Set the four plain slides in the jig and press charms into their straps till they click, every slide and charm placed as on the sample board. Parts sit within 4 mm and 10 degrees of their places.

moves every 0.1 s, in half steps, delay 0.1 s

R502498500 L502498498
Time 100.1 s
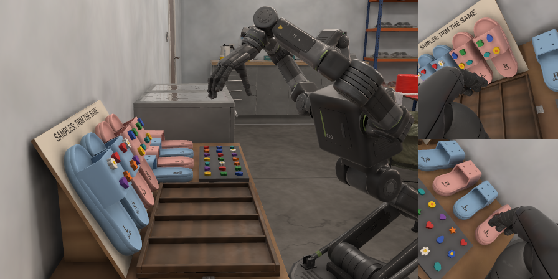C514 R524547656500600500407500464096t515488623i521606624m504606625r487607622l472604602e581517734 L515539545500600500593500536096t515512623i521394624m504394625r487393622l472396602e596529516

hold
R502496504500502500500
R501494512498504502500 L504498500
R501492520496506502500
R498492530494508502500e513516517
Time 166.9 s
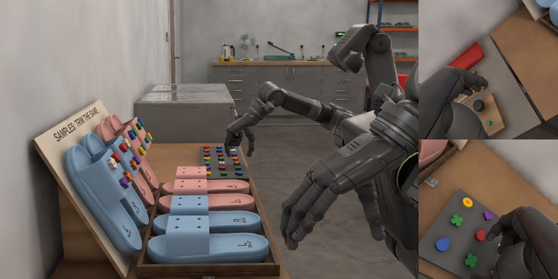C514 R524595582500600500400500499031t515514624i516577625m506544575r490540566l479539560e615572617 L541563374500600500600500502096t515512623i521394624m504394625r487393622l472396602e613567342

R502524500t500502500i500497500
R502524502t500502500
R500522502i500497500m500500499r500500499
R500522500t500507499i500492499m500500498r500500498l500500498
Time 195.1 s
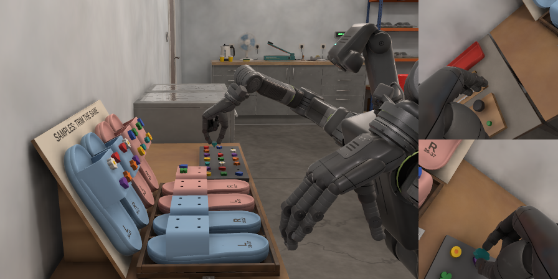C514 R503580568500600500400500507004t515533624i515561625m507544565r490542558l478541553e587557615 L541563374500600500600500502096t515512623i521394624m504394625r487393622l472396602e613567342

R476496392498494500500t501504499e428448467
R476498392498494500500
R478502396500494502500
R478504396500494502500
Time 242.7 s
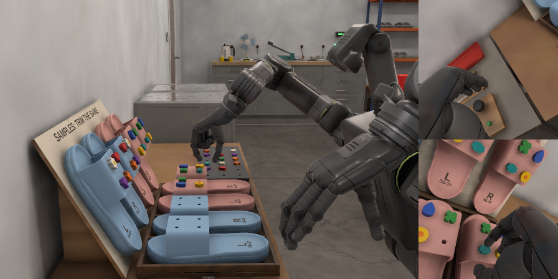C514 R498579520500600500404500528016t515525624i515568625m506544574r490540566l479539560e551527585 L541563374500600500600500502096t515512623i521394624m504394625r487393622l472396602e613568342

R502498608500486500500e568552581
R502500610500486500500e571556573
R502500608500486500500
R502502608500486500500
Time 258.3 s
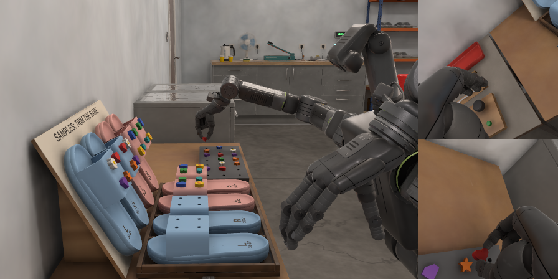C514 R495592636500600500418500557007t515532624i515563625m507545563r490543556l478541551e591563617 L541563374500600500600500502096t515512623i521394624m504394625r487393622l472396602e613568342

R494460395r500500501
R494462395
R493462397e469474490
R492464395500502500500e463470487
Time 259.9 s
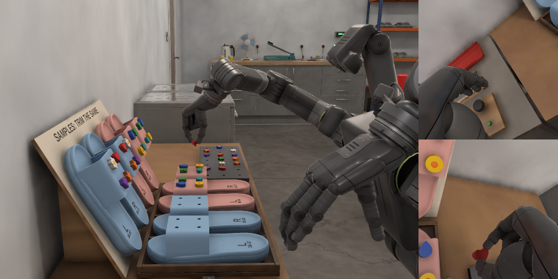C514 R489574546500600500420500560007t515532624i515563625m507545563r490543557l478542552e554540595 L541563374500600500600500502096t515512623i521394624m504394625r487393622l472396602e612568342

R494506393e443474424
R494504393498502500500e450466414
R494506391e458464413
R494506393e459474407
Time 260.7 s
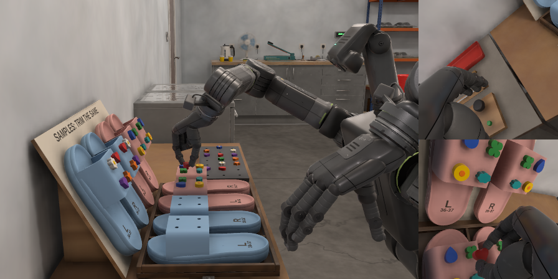C514 R485577500501600500420501561007t515532624i515563625m507545563r490543557l478542552e534530559 L541563373500600500600500502096t515512623i521394624m504394625r487393622l472396602e613568342

R494510393
R495510399
R497510410
R497506434
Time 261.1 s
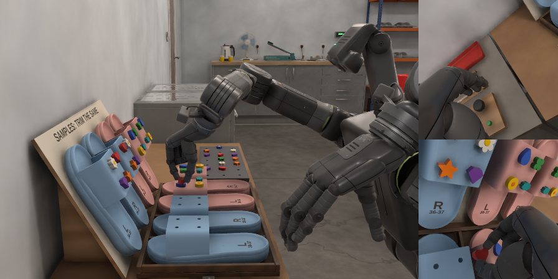C514 R484580477500600500421500562007t515532624i515563625m507545563r490543557l478542552e529532537 L541563373500600500600500502096t515512623i521394624m504394625r487393622l472396602e613567342

R497502456
R499500480
hold
hold
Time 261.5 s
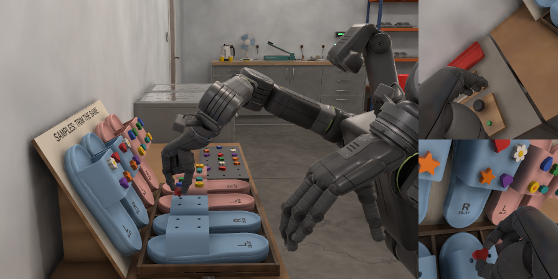C514 R483581466500600500421500562007t515532624i515563625m507545563r490543557l478542552e529534526 L541563373500600500600500502096t515512623i521394624m504394625r487393622l472396602e612567342

R504508502500504500500
R504516502500508500500
R502520500
R502518502500504500500
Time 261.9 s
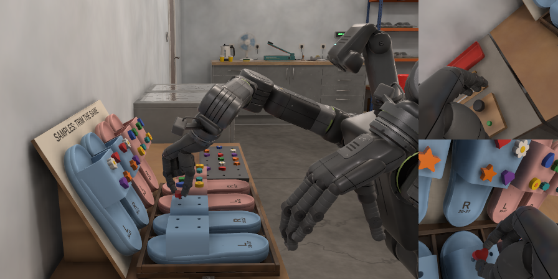C514 R483583466500600500423500564007t515532624i515563625m507545563r490543557l478542552e528535526 L541563374500600500600500502096t515512623i521394624m504394625r487393622l472396602e612567342

R502518502
R502514502
R502506502
hold
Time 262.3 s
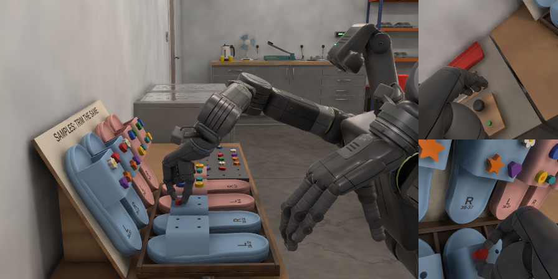C514 R483587466500600500424500565007t515532624i515563625m507545563r490543557l478542552e528537525 L541563374500600500600500502096t515512623i521394624m504394625r487393622l472396602e612567342

hold
hold
hold
Rt501503499i500497499
R502498502t500501500i500499500
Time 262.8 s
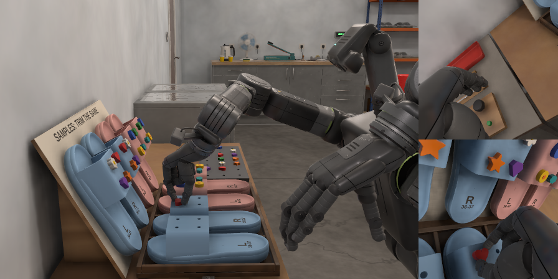C514 R483588466500600500424500565007t515532624i515563625m507545563r490543557l478542552e528537525 L541563373500600500600500502096t515512623i521394624m504394625r487393622l472396602e612567342

Rt500499500i500501500
Rt500498500i500502500
Rt500498500i500502500
Rt500497500i500503500
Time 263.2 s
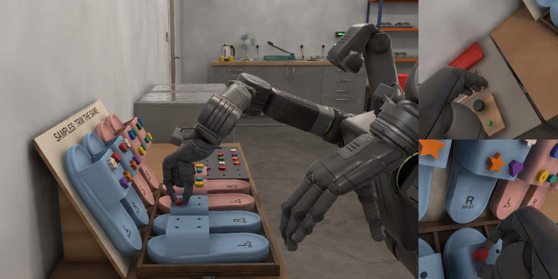C514 R483588466500600500424500565010t515530624i515565625m507545563r490543557l478542552e528537525 L541563373500600500600500502096t515512623i521394624m504394625r487393622l472396602e613567342

Rt500497500m500500502r500499502l500499501
Rt500497500i500502500m500499505
Rm500498507r500497504l501498503
Rm500500505r500497504l501499503
Rm500501504r500498504
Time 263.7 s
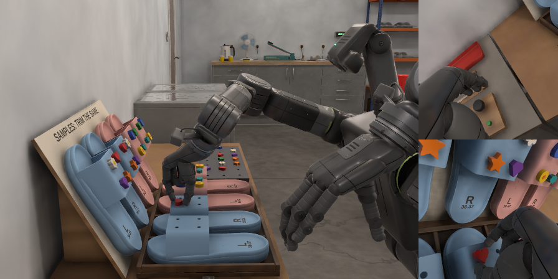C514 R483588466500600500424500565015t515526624i515568626m507544568r490541559l478540553e527537525 L541563373500600500600500502096t515512623i521394624m504394625r487393622l472396602e612567342

Rm500500502r500500502l500500502
Rm500500502r500500502l500500502
Rm500500502r500500502
Rr500500502l500500502
R502494502m500500502
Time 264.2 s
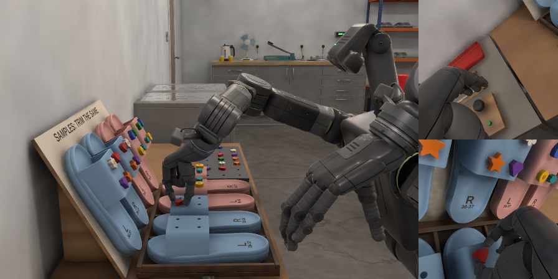C514 R483588466500600500424500565015t515526624i515568626m507544573r490539564l478540557e527537525 L541563374500600500600500502096t515512623i521394624m504394625r487393622l472396602e612567342

R502488502r500501501
R504482500r500501501l501500501
R506478496
R515482489
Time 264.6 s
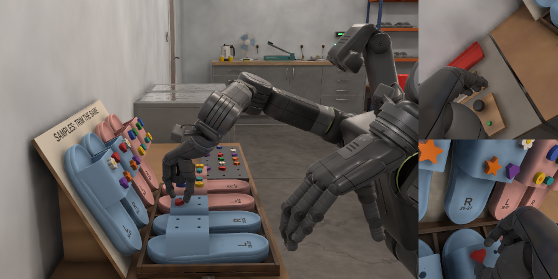C514 R483586466500600500424500565015t515526624i515568626m507544574r490540566l478539559e528537525 L541563374500600500600500502096t515512623i521394624m504394625r487393622l472396602e612567342

R523490482
R526500480
R517506487
R508516497e500502494
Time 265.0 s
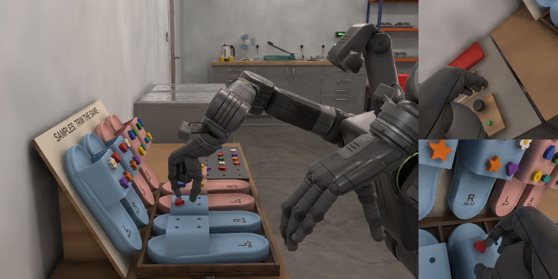C514 R487584462500600500424500565015t515526624i515568626m507544574r490540566l479540559e529536522 L541563373500600500600500502096t515512623i521394624m504394625r487393622l472396602e613567342

R502528502
R502528502
R504528502
R504526500i499502501
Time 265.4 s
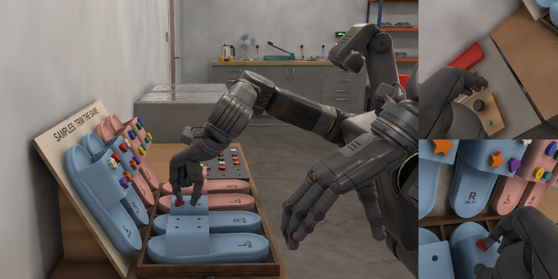C514 R487586462498600500424498565014t515526624i515566625m507544574r490540566l479540559e529536522 L541563374500600500600500502096t515512623i521394624m504394625r487393622l472396602e612567342

Ri499503501
hold
R504516500
R504500500i499504502
R504472504
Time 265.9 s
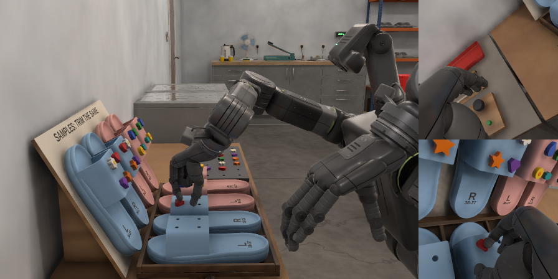C514 R487586462498600501424498565014t515526624i515567624m507544574r490540566l479540559e529536522 L541563374500600500600500502096t515512623i521394624m504394625r487393622l472396602e612568342

R505436512498498498500
R511422539498496500500i501500500e515456539
R521446576498494500500i500498499e521444576
R522476604500492500500i500498499e529440602
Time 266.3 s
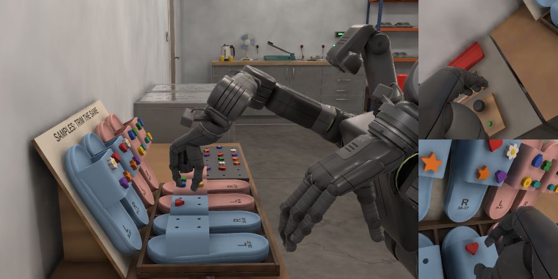C514 R488576465499600500423499564016t515526624i514570626m507544574r490540566l479540559e530531526 L540563373500600500600500502096t515512623i521394624m504394625r487393622l472396602e612567342

R522492614500490498500e528460610
R524494612500490498500e526482612
R526498614500492498500e526500614
R524496614500492500500e534504615
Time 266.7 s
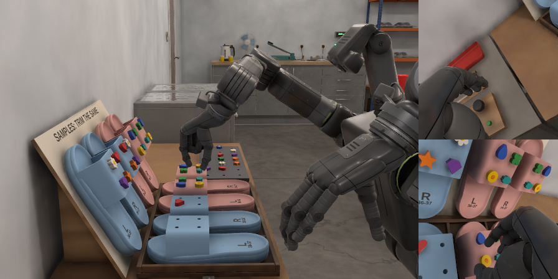C514 R493574487500600500419500559015t515526624i515568625m507544574r490540566l479540559e536522549 L541563374500600500600500502096t515512623i521394624m504394625r487393622l472396602e612568342

R524498614500492500500e538512609
R524500610500492498500e545516604
R524500612500494498500
R524498612502494500500
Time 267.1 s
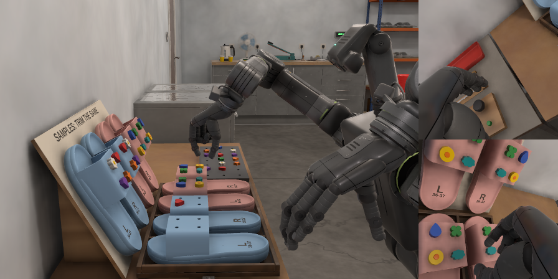C514 R497573511500600499416500554015t515526624i515568625m507544574r490540566l479540559e544524573 L541563374500600500600500502096t515512623i521394624m504394625r487393622l472396602e613568342

R526498612502492500500
R524498612500492500500
R524498612500492500500e578546584
R524500612500492498500e579554576
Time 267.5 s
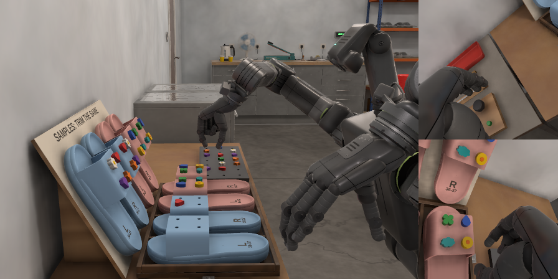C514 R502573534500600499413500549015t515526624i515568625m507544574r490540566l479540559e558533594 L541563374500600500600500502096t515512623i521394624m504394625r487393622l472396602e613568342

R524500612500492498500
R524500614502494500500
R524498612502494500500
R524498610500492500500
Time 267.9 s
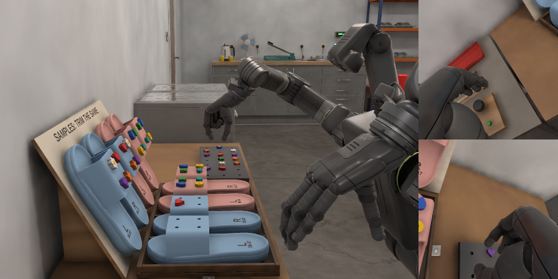C514 R507573558500600500410500544015t515526624i515568625m507544574r490540566l479540559e575545609 L541563374500600500600500502096t515512623i521394624m504394625r487393622l472396602e613568342

R524500610500492500500
R526504610500492500500
R526508612502492500500
R524512612502492500500
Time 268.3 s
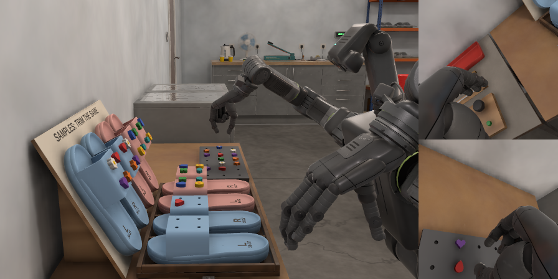C514 R511574581500600499408501539015t515526624i515568625m507544574r490540566l479540559e591559616 L541563374500600500600500502096t515512623i521394624m504394625r487393622l472396602e613567342

R522520610500492500500
R522528608500492500500
R524536606502492500500
R523544602502492500500
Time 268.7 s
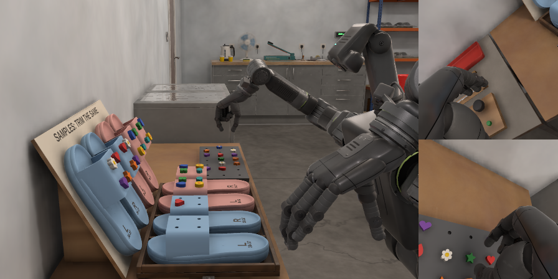C514 R516578605500600499406501533015t515526624i515568625m507544574r490540566l479540559e604569618 L541563374500600500600500502096t515512623i521394624m504394625r487393622l472396602e613567342

R521552596500492500500e541538493
R519556592500492500500
R519560592502492502500
R518562578502494500500
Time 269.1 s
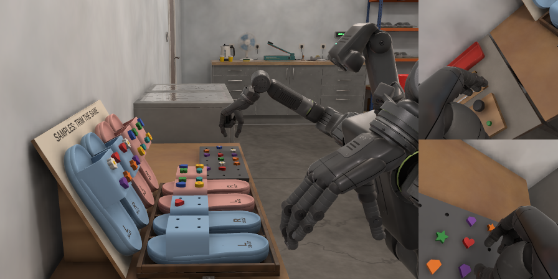C514 R520589626500600499404501527015t515526624i515568625m507544574r490540566l479540559e612576617 L541563374500600500600500502096t515512623i521394624m504394625r487393622l472396602e613567342

R512558553
R508552529500498500500
R503544512
R502532502e508512497
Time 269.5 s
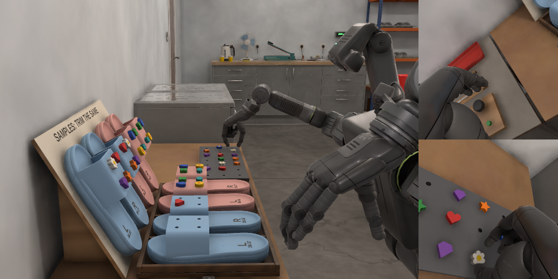C514 R523601638501600499403501524015t515526624i515568625m507544574r490540566l479540559e617579616 L541563374500600500600500502096t515512623i521394624m504394625r487393622l472396602e613567342

hold
hold
hold
Rt500504500i500495500
Rt500510500i501490500
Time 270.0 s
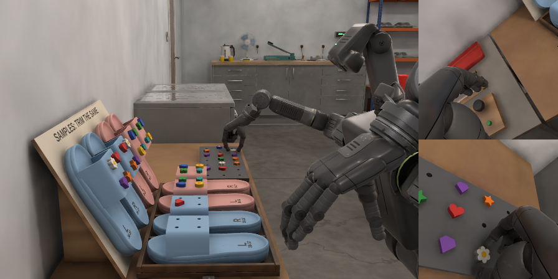C514 R523605639500600500403500524015t515526624i515568625m507544574r490540566l479540559e618580615 L541563374500600500600500502096t515512623i521394624m504394625r487393622l472396602e613568342

Rt501502500i501497500
Rt501506499i502491498m500500497r500500497l500500498
hold
Rt500507499i501491498m500500497r500500497l500500497
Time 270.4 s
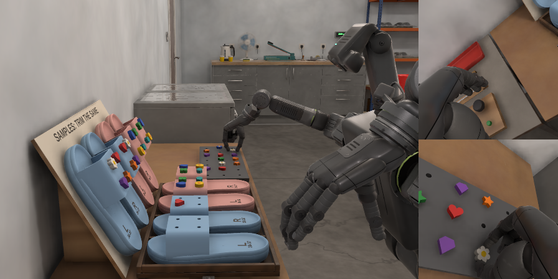C514 R523605639500600500403500524009t515530624i515565626m507544574r490540566l479540559e618580615 L541563374500600500600500502096t515512623i521394624m504394625r487393622l472396602e613568342

Rm500500497r500500497
Rt500507498m500500497r500500497l501501498
Ri501493498m500500497r500500497l501501498
Rm500500497r500500497l500501498
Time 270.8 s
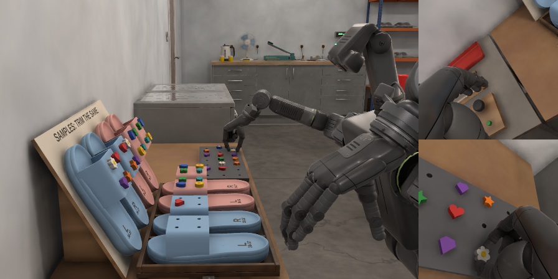C514 R523605639500600500403500524008t515531624i515564625m507544569r490540562l479540556e618580615 L541563374500600500600500502096t515512623i521394624m504394625r487393622l472396602e613568342

hold
R500496498m500500497r500501498l500500498
R500484498
R498468494t501505499i500494499
R497454484t501503499i500496499m499500500r500501500
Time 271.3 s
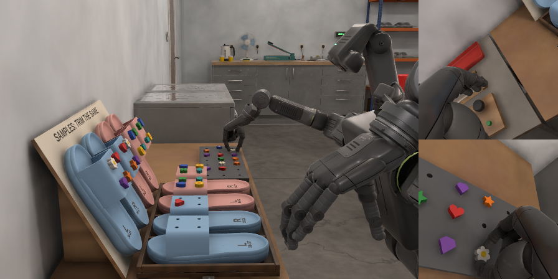C514 R523604639500600499403500524008t515531624i515564625m507544565r490541558l479541553e618580615 L541563374500600500600500502096t515512623i521394624m504394625r487393622l472396602e613568342

R491454457502502500500m499500502r500501501l500500501
R482466422502504500500
R475474400500504500500m500500502r500500502l500500502e482494503
R474478394498504500500
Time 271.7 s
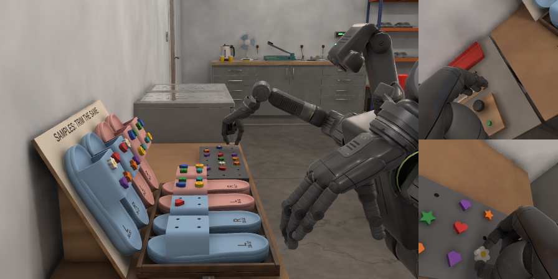C514 R521596630500600500403500526009t515530624i515564625m506544566r490542559l478541553e616578616 L541563374500600500600500502096t515512623i521394624m504394625r487393622l472396602e613567342

R474478394498504500500
R474480394500504500500t501505499i501495499
R474478392500504500500t501506499i501494499r500500499l500500499
R474478392500504500500t500507499m500500499
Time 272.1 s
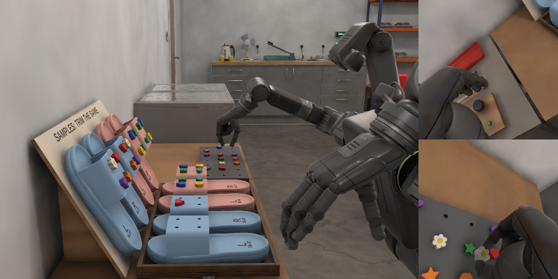C514 R515592608500600500404500528008t516530624i515564625m506544567r490542560l478541555e610574617 L541563374500600500600500502096t515512623i521394624m504394625r487393622l472396602e613567342

R476480394498506500500i501493498m500500498r499501498l500500498
R474478394498506500500
R474478396r500501498
R474478392500504500500t501507498
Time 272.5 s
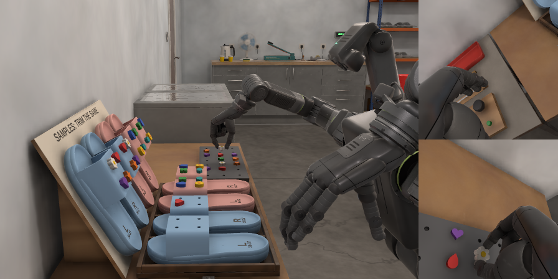C514 R510588585500600500405500532008t515531624i515563625m506544565r490542559l478541553e597564617 L541563374500600500600500502096t515512623i521394624m504394625r487393622l472396602e613567342

R476478392500504500500
R476478394500504500500e412440467
R476478396498504500500e413436458
R476478394498506500500e412432445
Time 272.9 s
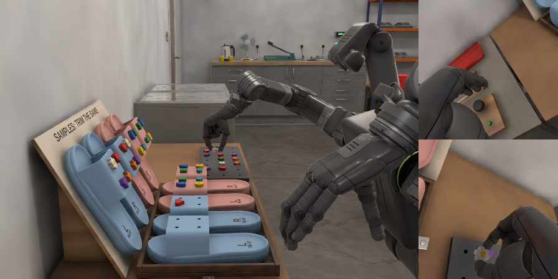C514 R504584562500600500406500535008t515531624i515563625m506544565r490543558l478541552e578553612 L541563374500600500600500502096t515512623i521394624m504394625r487393622l472396602e613567342

R474478394
R476478396500504500500i500494499
R476480394500504500500t500506498i500495499
R476482392500504502500t500505499i500496499m500500501r500499501l501500501e424452414
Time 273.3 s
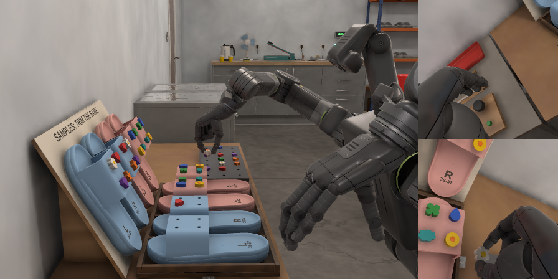C514 R499580540500600500408500538008t516531624i515563625m506544565r490543558l478541552e560540600 L541563374500600500600500502096t515512623i521394624m504394625r487393622l472396602e613568342

R476486394500504500500i501494499e430458409
R476488396498504500500t500506498i501493498e437466405
R476494394498506500500t501506499i501494499e441474401
R476498394t501506498
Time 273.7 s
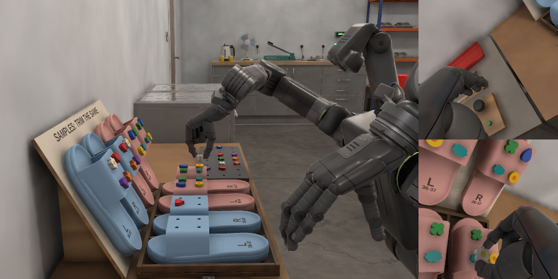C514 R493577517501600500409501541008t515531624i515564626m506544566r490542559l479540553e545531581 L541563373500600500600500502096t515512623i521394624m504394625r487393622l472396602e613567342

R476504394500504502500t500504499i500496499
R476508396500504502500t500505499i500495499m500500501
R475512400500506502500i501494498e466498393
R477514406r500500501e474502396
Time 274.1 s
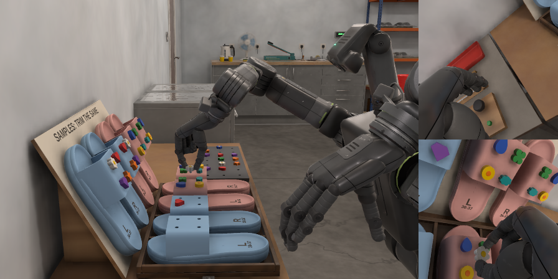C514 R488578494501600500410500544008t515531624i515564626m506544566r490542559l479541553e535529559 L541563373500600500600500502096t515512623i521394624m504394625r487393622l472396602e613568342

R482512420498504502500
R488510445t501507498
R494504469t501508498i501493499m500500499r499500499
R499500490t500505498i500496499
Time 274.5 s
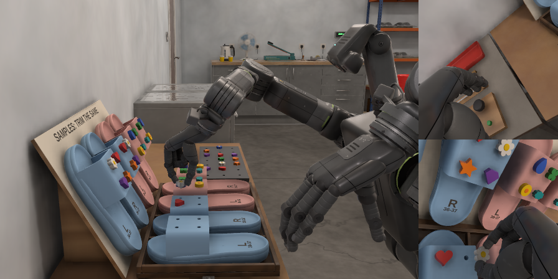C514 R483581476500600500412500547008t515531624i515563625m506544567r490542559l479541553e530530541 L541563373500600500600500502096t515512623i521394624m504394625r487393622l472396602e612568342

Rt500504499m500501500r499500500
R502498502m500500501r500500501l500500501
Rm500500502
R502504502
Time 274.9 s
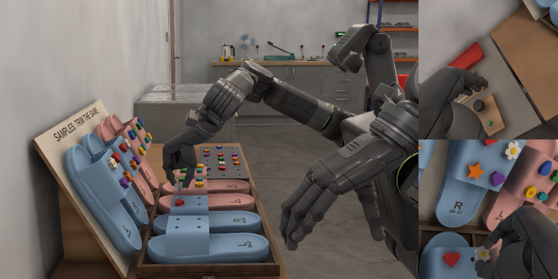C514 R483581475500600500412500547008t515531624i515564625m507544566r490542559l479541554e530530539 L541563374500600500600500502096t515512623i521394624m504394625r487393622l472396602e612568342

R504512502500502500500
R504518502
R504518502500502500500
R504518502
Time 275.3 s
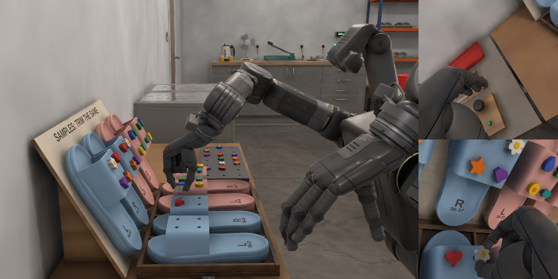C514 R483584475500600500412500548008t515531624i515564625m507544567r490542560l478540554e530531539 L541563374500600500600500502096t515512623i521394624m504394625r487393622l472396602e612568342

R504516502
R502510502
hold
hold
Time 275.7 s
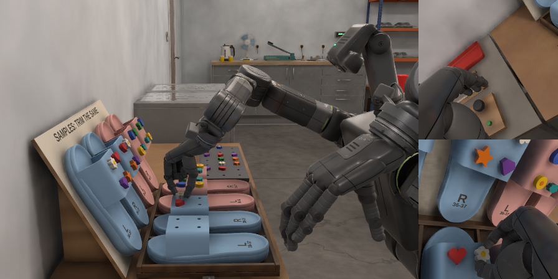C514 R484587475500600500412500548008t515531624i515564625m507544568r490542560l478540554e529533539 L541563374500600500600500502096t515512623i521394624m504394625r487393622l472396602e612568342

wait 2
Rt500503499i500497499
Rt500501500i500499500
Rt500499500i500501500
Rt500499500i500501500
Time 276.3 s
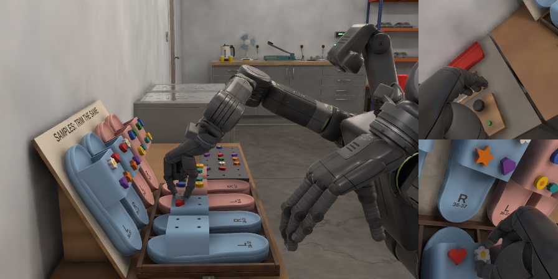C514 R483588475500600500412500548009t515530624i515565625m507544568r490542560l478540554e529533539 L541563373500600500600500502096t515512623i521394624m504394625r487393622l472396602e612568342

Rt500498500i500502500
Rt500497500i500503500
hold
Rt500498500m500500502r500500502l500500502
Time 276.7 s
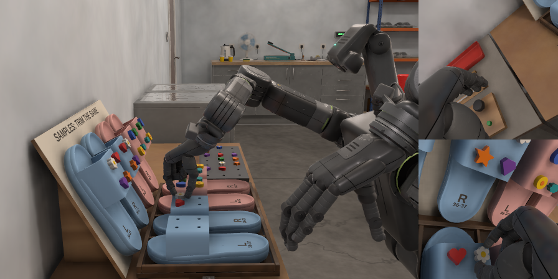C514 R483587475500600500412500548013t515528624i515567625m507544568r490542560l478540554e529533539 L541563374500600500600500502096t515512623i521394624m504394625r487393622l472396602e612568342

Rt500498500r500499504
Rm500500502r500499505l500500503
Rm500500502r500499503
Rm500500502r500500502l500500502
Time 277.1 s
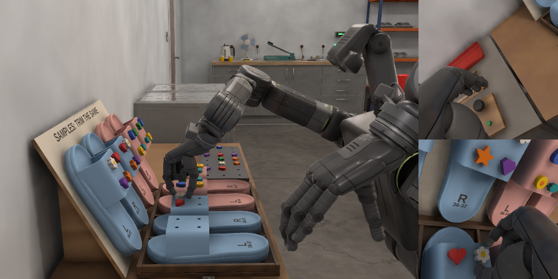C514 R483587475500600500412500548015t515526624i515568625m507544570r490541564l478540557e529533539 L541563374500600500600500502096t515512623i521394624m504394625r487393622l472396602e612568342

R502494502m500500502
R502492502m500500502r500500501
R502488500m500500502l501499501
R506484498m499500502
R510480497
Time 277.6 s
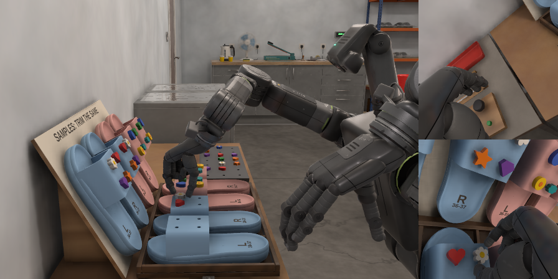C514 R483586475500600500412500548016t515525624i515568625m507544572r490540566l478540558e529533539 L541563374500600500600500502096t515512623i521394624m504394625r487393622l472396602e612568342

R521486491m500500501
R527494488m500500501e505488486
R521504489l500500501
R510510497
